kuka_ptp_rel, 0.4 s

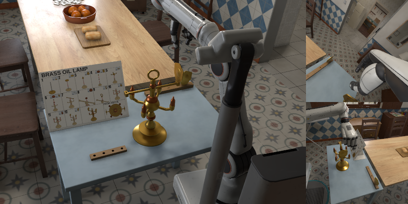R joints -16 16 68 -77 115 47, 644 21 1211, 2 -4 -100, 30 -95 4, 23, tips 21 34 177, 22 95 178, 9 60 101, -14 57 92, -31 56 82. Torso joints 462. Camera -686 578 1975, 75 -24 -62, -27 -96 5

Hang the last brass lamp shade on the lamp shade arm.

PTP_REL {A1 8.79, A2 2.78, A3 -1.40, A4 15.24, A5 -22.97, A6 -8.18}
GRIP(21.0)
SET_thumb({thumb_x 0.1, thumb_y 1.1, thumb_z 0.0})
SET_middle({middle_x 0.1, middle_y 0.6, middle_z 2.7})
SET_ring({ring_x 0.1, ring_y 0.5, ring_z 1.1})
SET_little({little_x 0.5, little_y -0.1, little_z 2.4})
